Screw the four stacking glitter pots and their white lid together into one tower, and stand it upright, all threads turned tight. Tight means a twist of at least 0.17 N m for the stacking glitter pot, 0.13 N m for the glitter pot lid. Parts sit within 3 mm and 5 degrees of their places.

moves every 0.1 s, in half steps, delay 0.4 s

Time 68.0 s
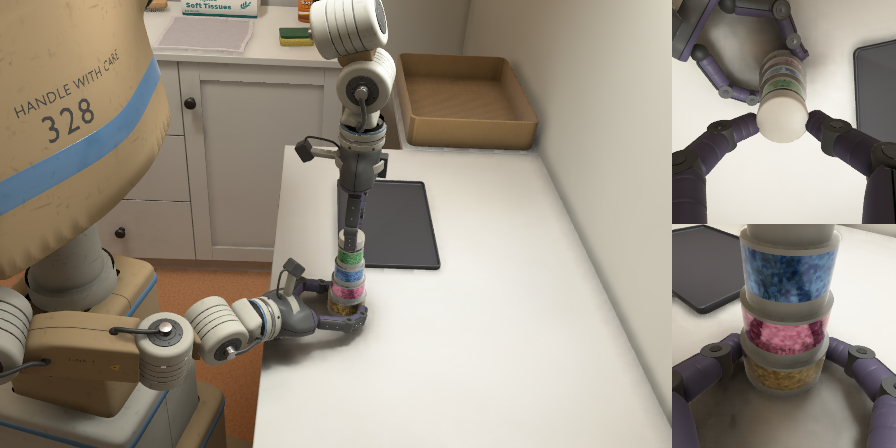C536 R515677444573530561564500423050t500466645i500533646e410645388 L517647444500600500527500596029t500522645i500477646e502550491

L496500501500618500500e503506499
L496500501500618500500e503508499
L496500501501620498500e499504496
L495500502501620498500e501504498
L495500502500618500500
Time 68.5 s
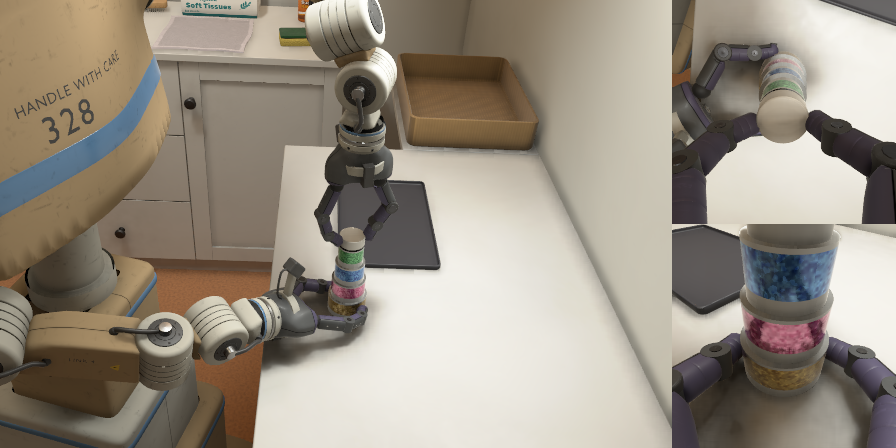C536 R515677444573530561564500423050t500466645i500533646e410645388 L517647444500600500595500532029t500522645i500477646e500546489

L495502502500618500500e499502496
L495500502500620500500e503506499
L497500503500618500500e504508501
L499500504500620500500e501502498
L497500503501618498500e503504499
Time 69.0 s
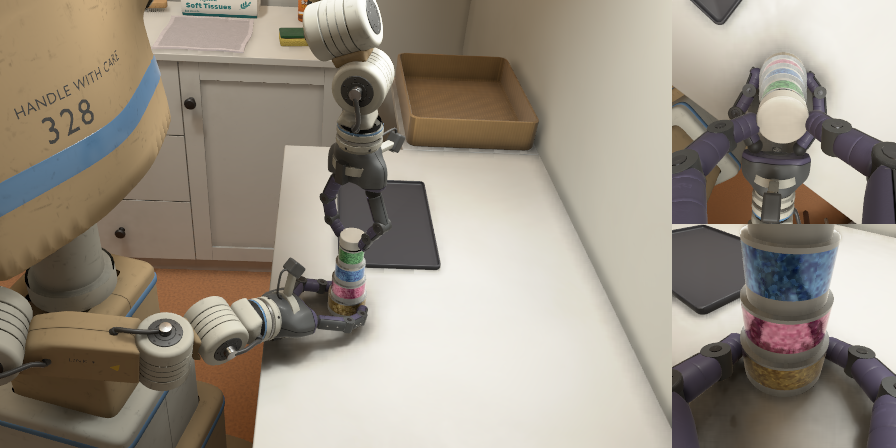C536 R515677444573530561564500423050t500466645i500533646e410645388 L516647444500600500566500425029t500522645i500477646e500546489

L497500503501618498500
L499500504502618501500e499502497
L499500504502614501500t500476490i500536483
L499500502500596500500t500492497i500513496
L499500502500568500500t500501500i500499500
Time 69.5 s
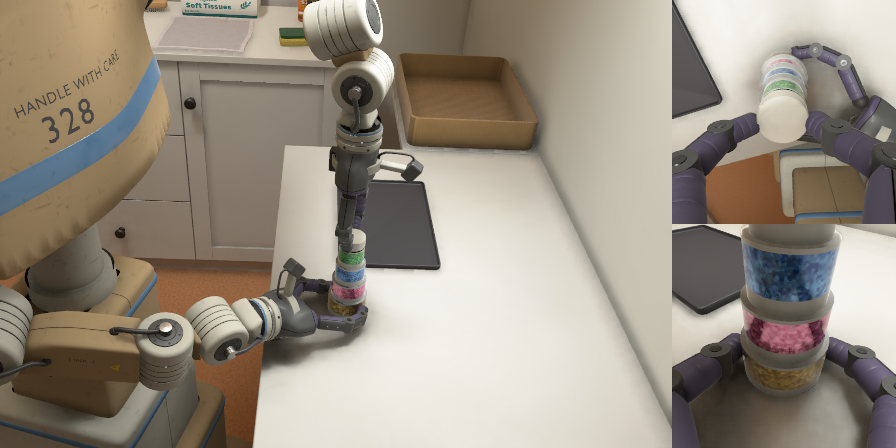C536 R515677444573530561564500423050t500466645i500533646e410645388 L516647444500600500463500407029t500522645i500477646e500546489

L497500501500538500500t500503500i500497500
L497500501500510500500t500504500i500496500
L497498501500478500500t500506500i500494500
L498498499500448500500t500506501
L497498497501418498500t500504501
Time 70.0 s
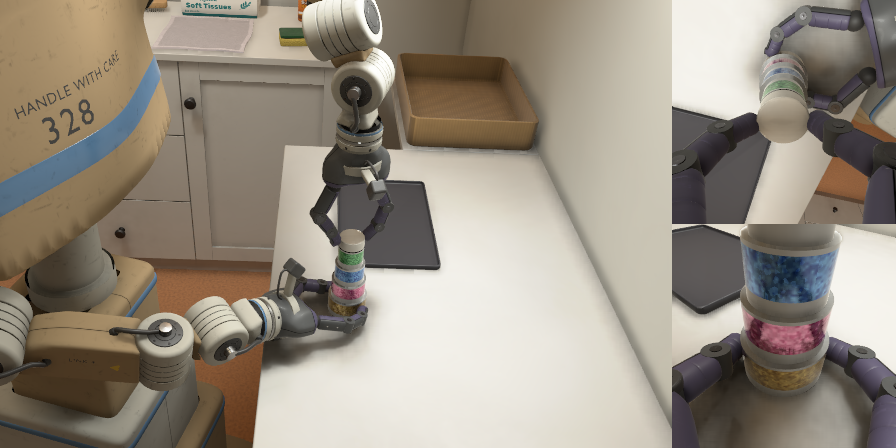C536 R515677444573530561564500423050t500466645i500533646e410645388 L516647445500600500406500467031t500523645i500476646e499544488

L496498499501394498500
L498496499500382500500
L498496499500380500500
L498498499500380500500i500500501
L498498499501380498500
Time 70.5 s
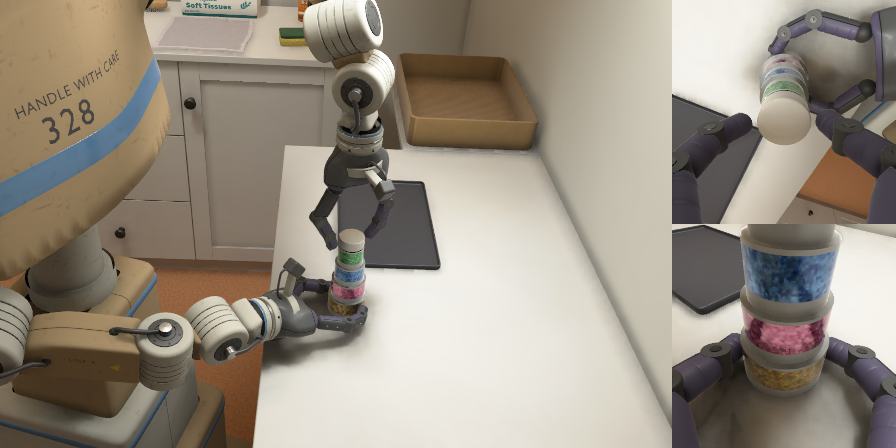C536 R515677444573530561564500423050t500466645i500533646e410645388 L516648445500600500416500446045t500531646i500469646e500546489

L498498499501380498500
L498498499500380500500
L498498499500380500500
L498498499500380500500e503510499
L497498501500378500500
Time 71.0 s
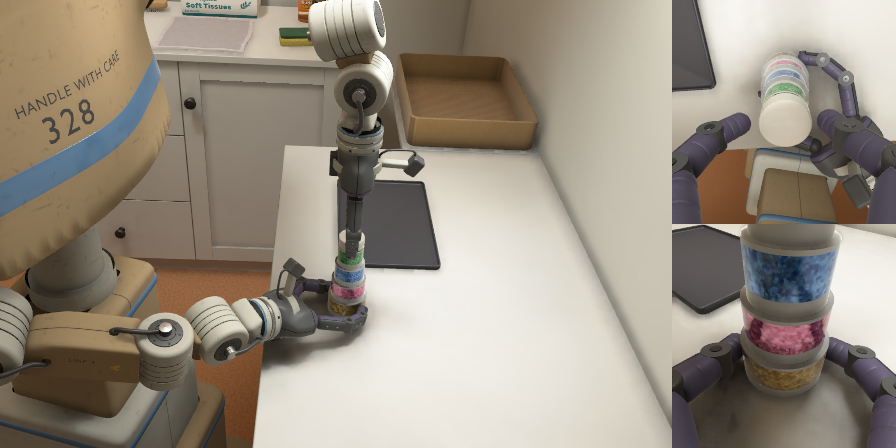C536 R515677444573530561564500423050t500466645i500533646e410645388 L516647444500600500509500400047t500532646i500468647e503553492

L499496502500378500500e499498497
L499498502500380500500e499498497
L497496501501382498500t500495500i500506500e498496495
L496496501500382500500e499498497
L497498501500386500500t500495500i500506500
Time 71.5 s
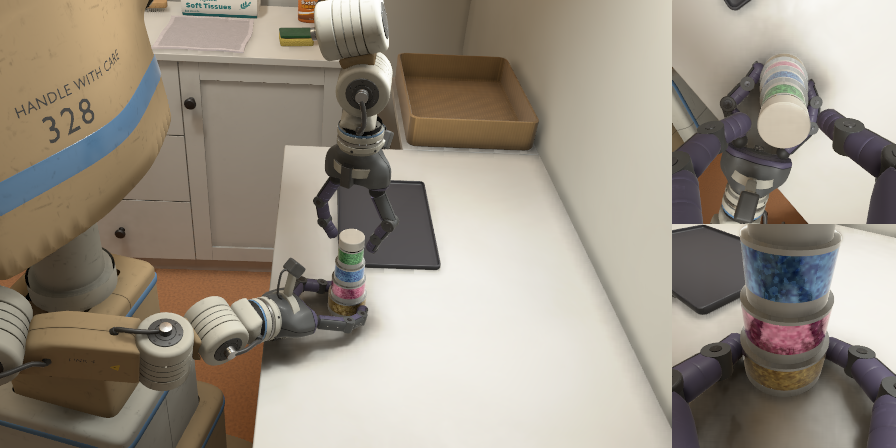C536 R515677444573530561564500423050t500466645i500533646e410645388 L516647444500600500588500452047t500532646i500469647e505557493

L497498501500406500500t500495500i500506500e502506501
L497498501500430500500t500495500i500506500
L498496499500462500500t500499500i500502499e503514499
L498498499500492500500t500488496i500519493
L497498501500522500500t500476489i500536482
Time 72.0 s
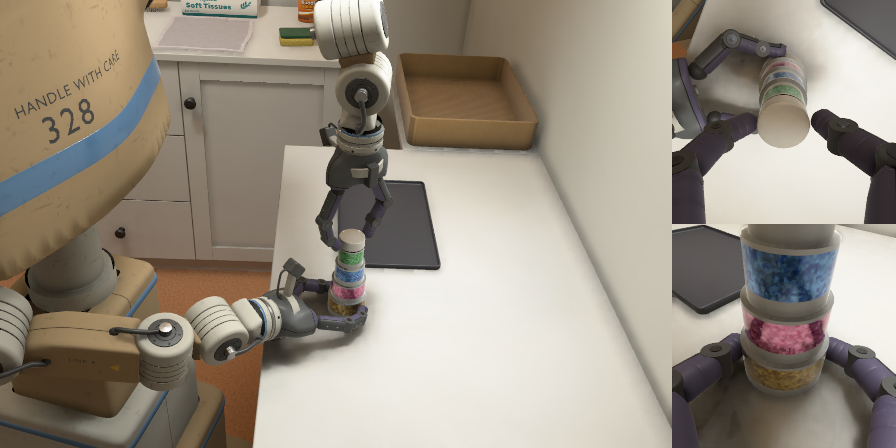C536 R515677444573530561564500423050t500466645i500533646e410645388 L516647445500600500577500564037t500527646i500474647e505557493

L496496501500550500500t500467484i500546473
L496496499500580500500i500544474
L498496499500604500500i500545474
L498496499500614500500
L498496499500616500500e491474490
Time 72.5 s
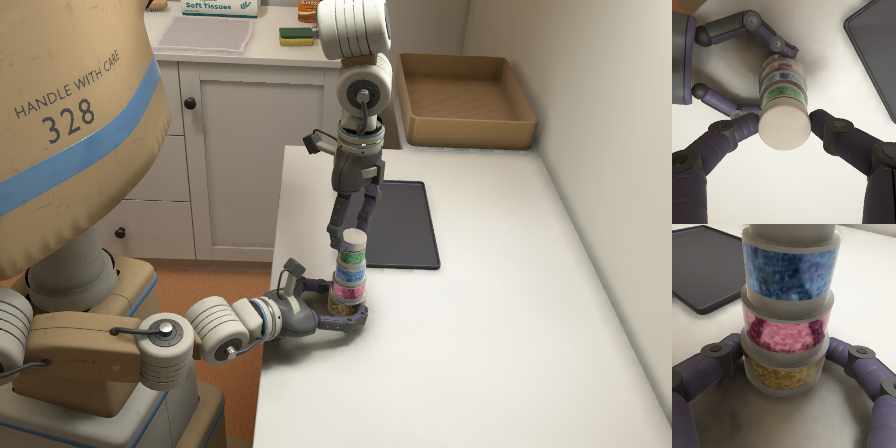C536 R515677444573530562564500423050t500466645i500533646e410645388 L516648445500600500557500582030t500524646i500477646e505559493

L498496499500616500500
L498496499500616500500
L497496501500618500500
L497496501498614499500
L497496501500616500500
